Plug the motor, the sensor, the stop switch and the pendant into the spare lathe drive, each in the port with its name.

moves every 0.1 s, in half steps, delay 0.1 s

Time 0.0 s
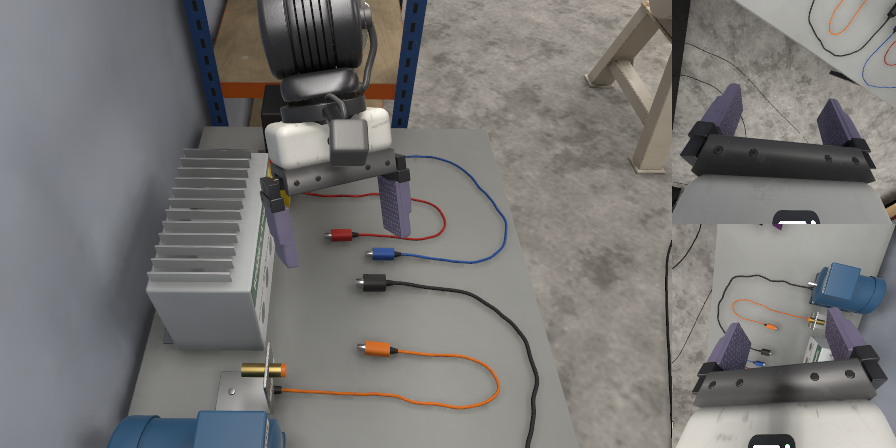C552 R503589314515583446407494465094e496556421 L613568283469595489469501595094e707534305

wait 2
R505500497498500498500
R511500494495498495500
R520502489490498490500e504504503
R527502486486498485500e504504503
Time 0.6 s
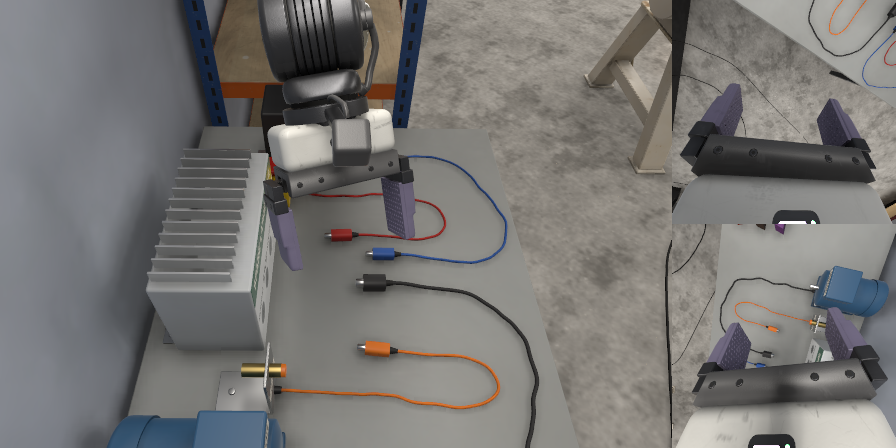C552 R506589313520579442407497464094e497557421 L613568283469595489469501595094e707534305

R532500481483498481500e506506503
R536498478480498478500e509510504
R541496475474500473500e511512504
R541492473473504471500e511514504
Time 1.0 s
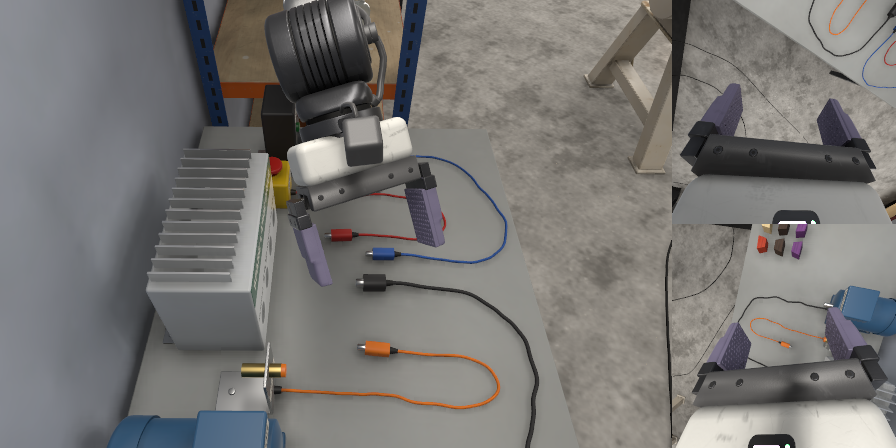C552 R512589309530568433407505463094e498559422 L613568283469595489469501595094e707533305

R540488470469508468500e513516504
R534484469467512466500e515516505
R528484470466518463500e517518505
R519484473468524462500e519520505
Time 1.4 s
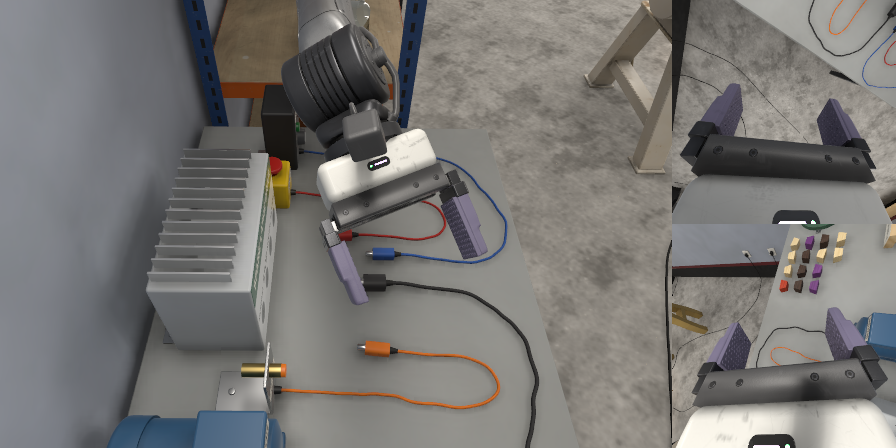C552 R519586303537542417407520468094e501562422 L613568283469595489469501595094e707533305

R507488475468530462500e519520505
R494492479470536462500e521520506
R480502484474542463500e521522506
R471514491480548464500e523522506
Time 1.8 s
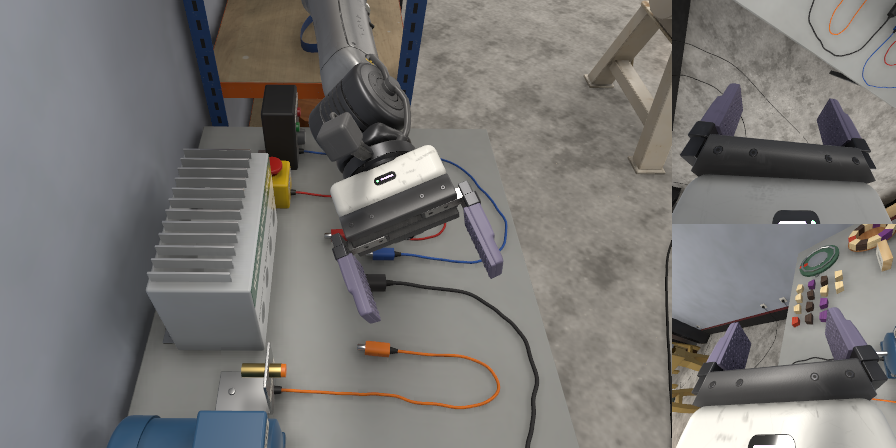C552 R519585298523515404410540485094e505566423 L613568283469595489469501595094e707534305

R462530499488554465500e523522506
R456542508494558466500e526520505
R452560520502562468500e526520505
R454576532509562471500
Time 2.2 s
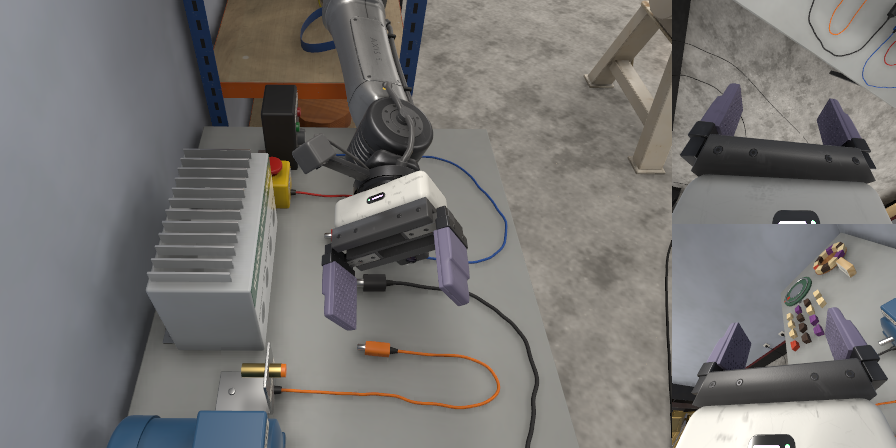C552 R509595300480510402425562522094e510570424 L613568283469595489469501595094e707533305

R461590546519562473500
R469598558527560474500e522518502
R480606568532558477500e522518502
R492608578538554480500e522516502
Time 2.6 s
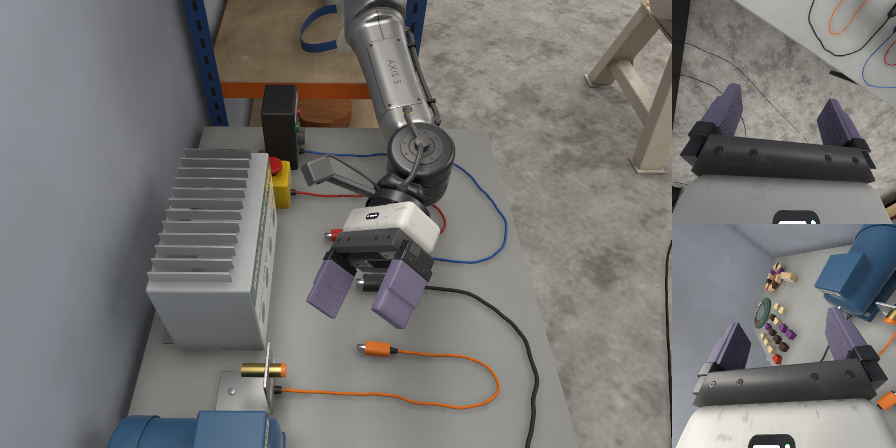C552 R504613311450530419449566556094e515575425 L613568283469595489469501595094e707534305

R505606586542550481500e522516502
R516598590546544482500e520514502
R524590592546538484500e520514502
R533578591546534484500e520512500
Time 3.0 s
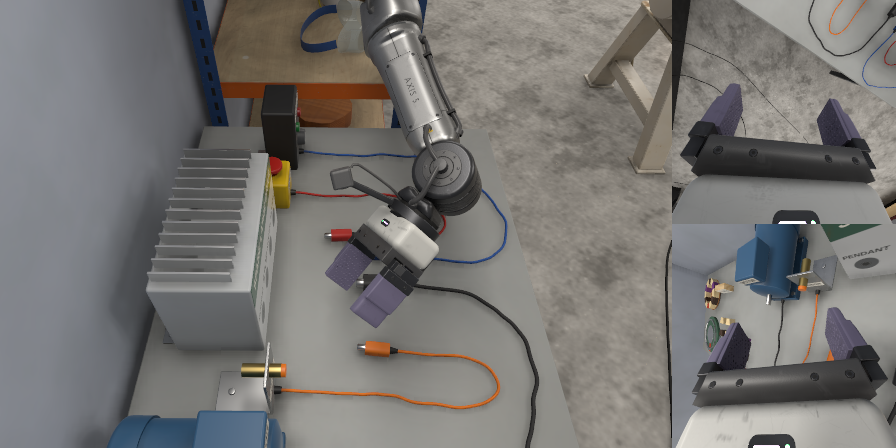C552 R506633329435558451479548585094e520578426 L613568283469595489469501595094e707534305

R537568588545530486500e518512499
R538556582543524487500e516512499
R538544574541518489500e514510500
R535534565536514490500e512508500
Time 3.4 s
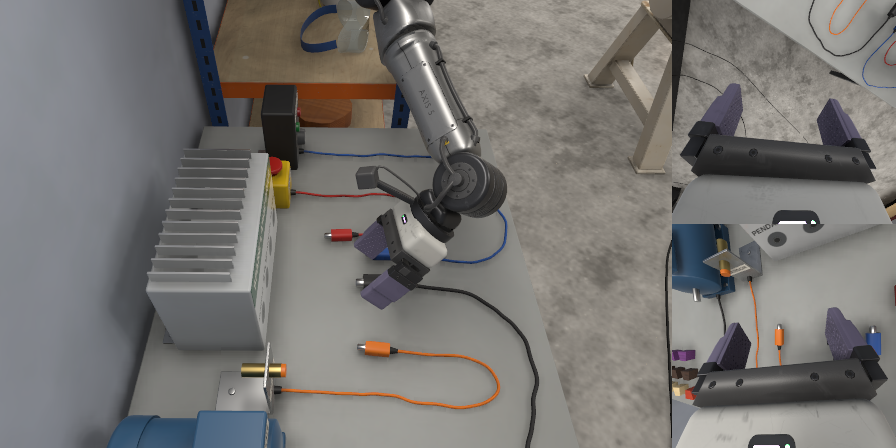C552 R514645346435574484499521598094e523580426 L613568283469595489469501595094e707534305

R531526554530512491500e510506500
R526520545524510492500e508506499
R520512534517508495500e506504499
R513506521513504496500
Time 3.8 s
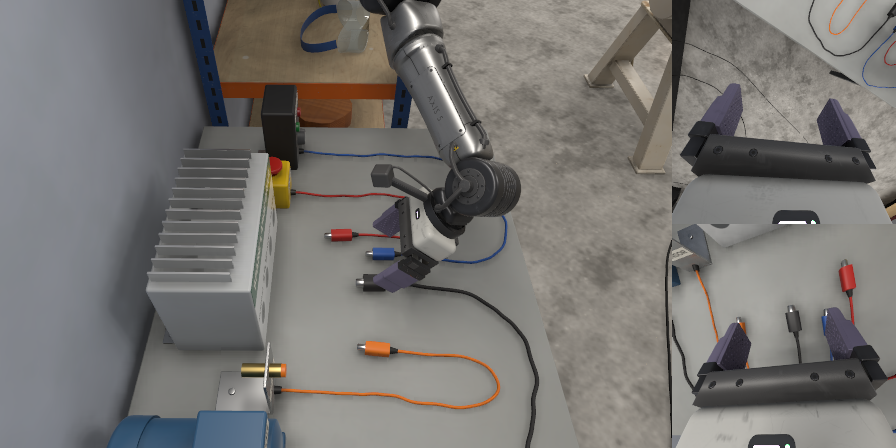C552 R520650356438579502507503600094e525581426 L613568283469595489469501595094e707534305

R506502509
hold
hold
hold
R496512497500498500460
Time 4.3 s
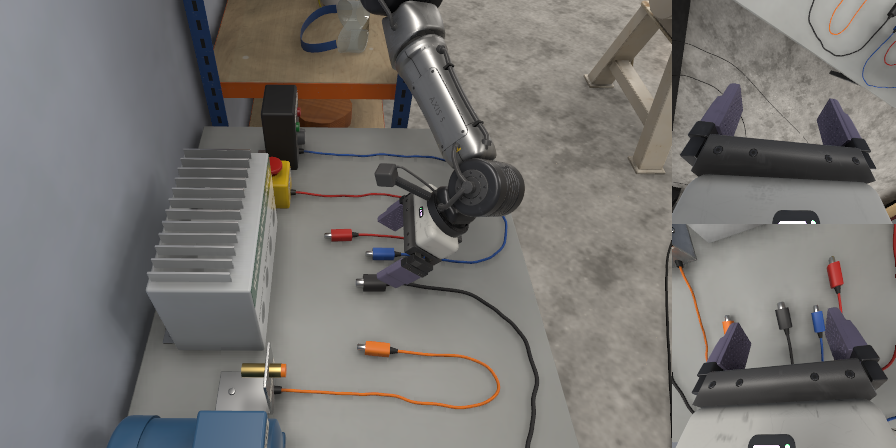C552 R521650357439579505507500600094e525581426 L613568283469595489469501595094e707534305

R494522497500496500460
R494528497500496500460
R494528497500496500500
R495528495500494500460
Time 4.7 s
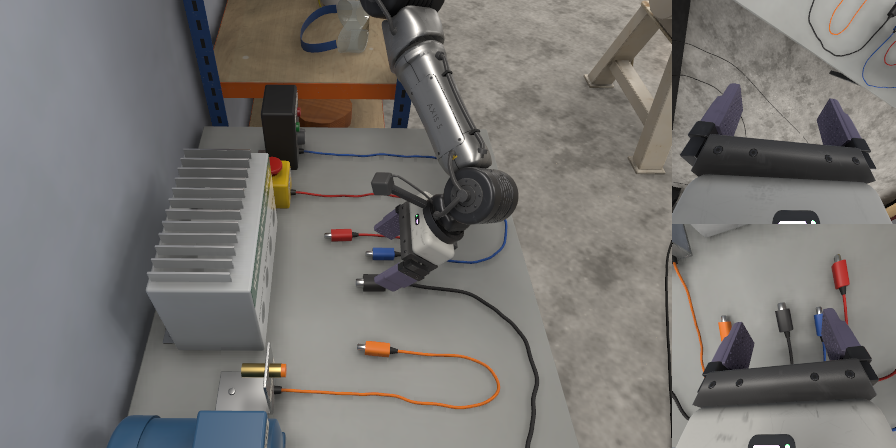C552 R519655356439579503505500600076e526582424 L613568283469595489469501595094e707534305

R494526497498494500460
R494526497498496500467
R494528497500496500500
R497532495500496500500
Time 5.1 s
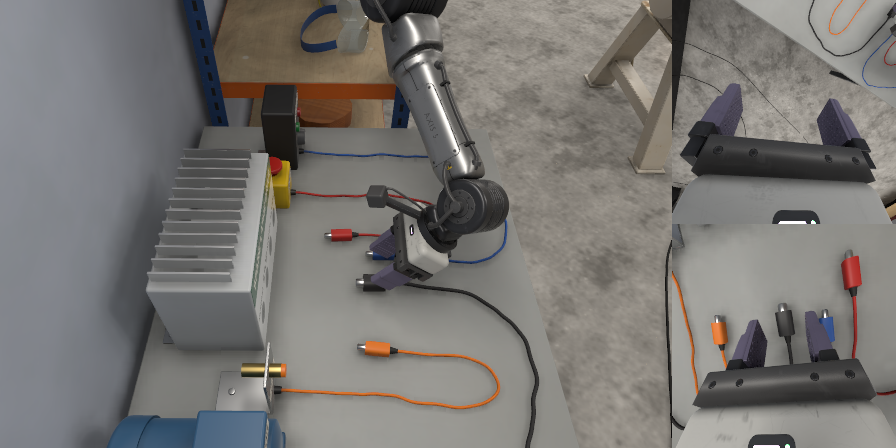C552 R518661356439579501501500600040e526583423 L613568283469595489469501595094e707534305

R496534497500496500500
R498536500
R500536500
R500524500
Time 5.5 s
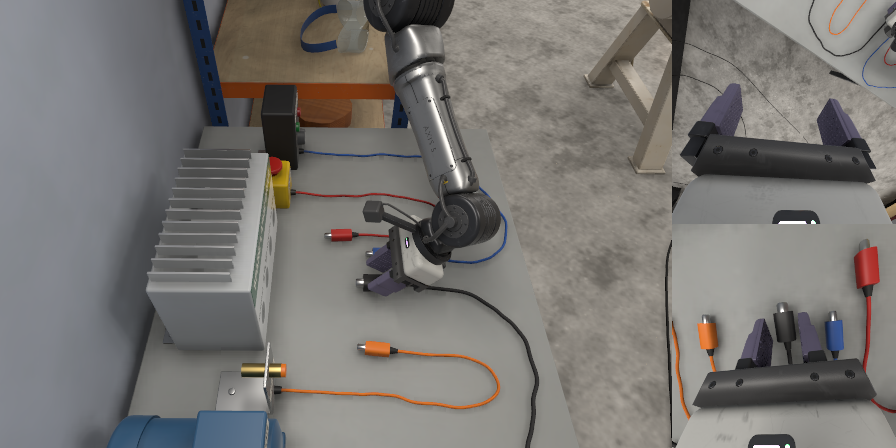C552 R518668355439579500499500600034e528585420 L613568283469595489469501595094e707534305

hold
R500500500
R500500500500500500466
hold
hold
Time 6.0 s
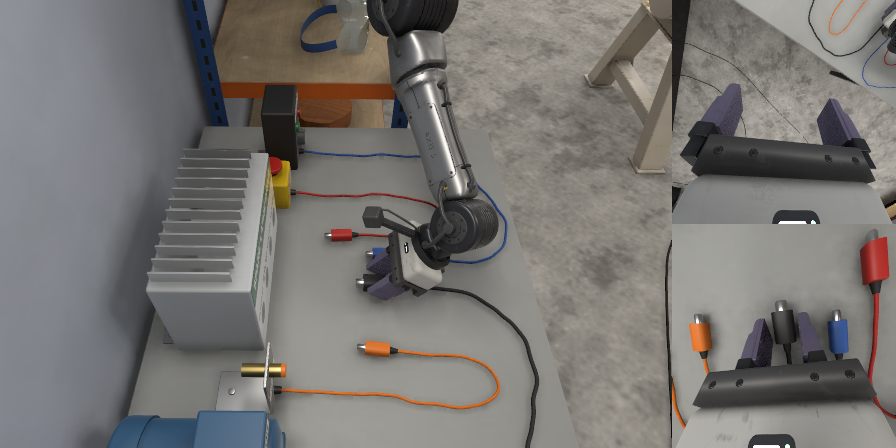C552 R518669355439579500500500600034e529585420 L613568283469595489469501595094e707534305

hold
hold
hold
hold
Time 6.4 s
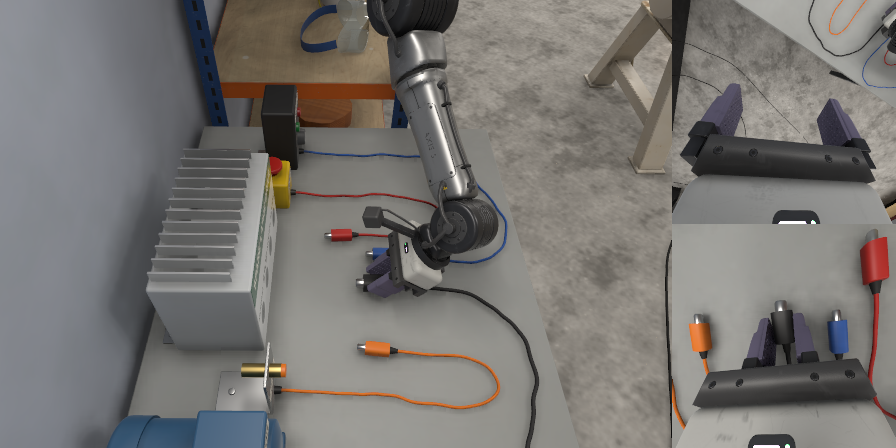C552 R518669355439579500500500600024e529585420 L613568283469595489469501595094e707534305

hold
R491478505
R482458511
R466444531
R456446551
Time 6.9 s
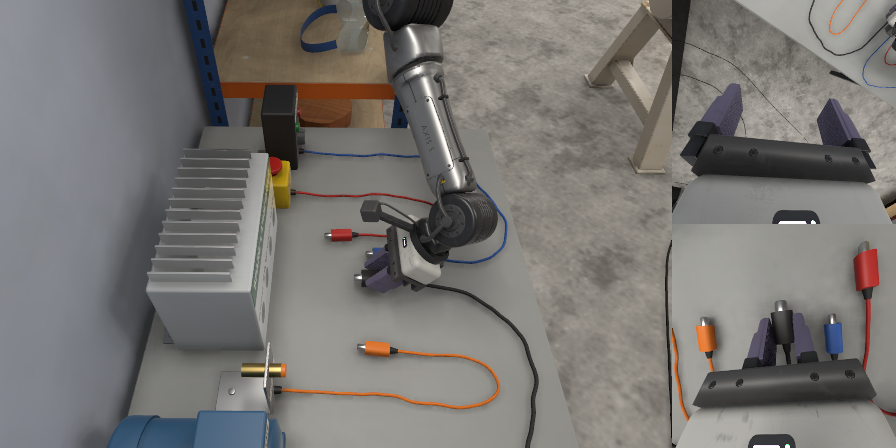C552 R515664357439579499500500600024e524581424 L613568283469595489469501595094e707534305

R453464573500502500500
R450486585
R446500586500502502500
R440502577500502502500
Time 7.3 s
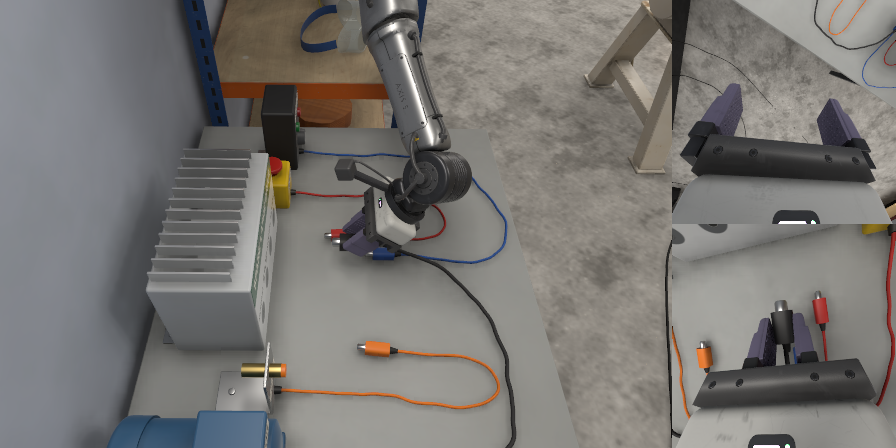C552 R506658372439579500500500600024e516570435 L613568283469595489469501595094e707534305

R440504554
R446504531
R459504513
R471500505
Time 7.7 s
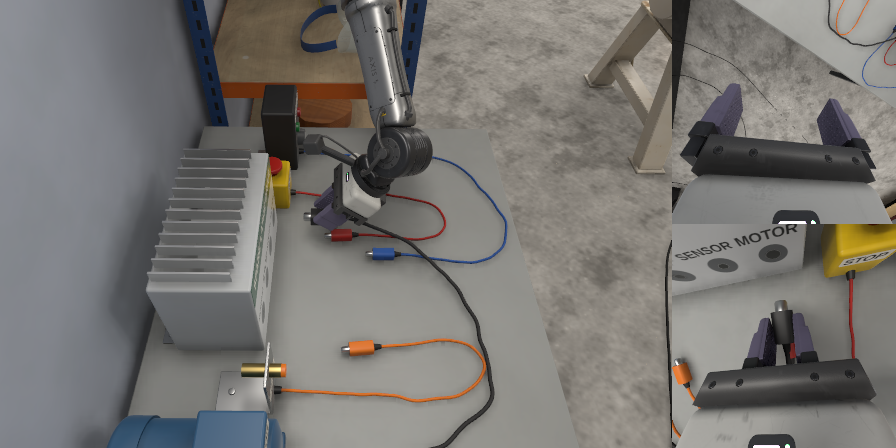C552 R494659382438579500501500600024e512564438 L613568283469595489469501595094e707534305

R479500502
R486500501
R492500501
hold
